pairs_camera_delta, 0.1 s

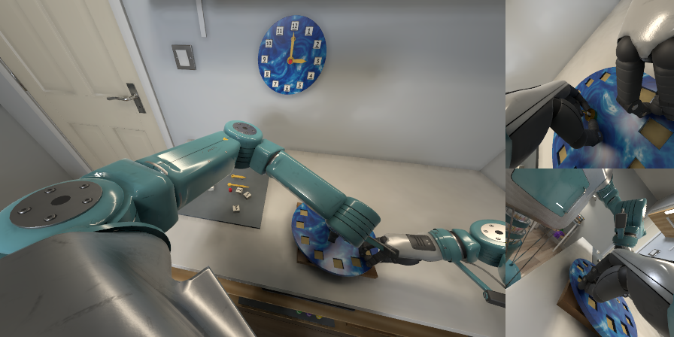R 295 232 430, -40 63 66, -89 -43 -13, 0, tips 13 48 120, 24 43 123, 3 51 126. L 235 185 506, 0 76 65, -38 60 -70, 10, tips 17 -29 107, 18 -64 108, 6 -44 74. Base. Head 47 41. Camera 503, 0 -76 -66

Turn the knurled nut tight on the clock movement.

R: position x=+0 y=+3 z=+2 rotation rx=-0.3 ry=+0.1 rz=-0.1 thumb thumb_x=+2 thumb_y=+12 thumb_z=-5 index index_x=-3 index_y=-4 index_z=-3 middle middle_x=+1 middle_y=-8 middle_z=-4 | L: position x=+1 y=-1 z=+2 rotation rx=+0.0 ry=+12.8 rz=+11.1 thumb thumb_x=+0 thumb_y=+1 thumb_z=-1 index index_x=+0 index_y=+2 index_z=-1 middle middle_x=+0 middle_y=+0 middle_z=+0 | base forward=+0 left=+0 turn_left=+0.0
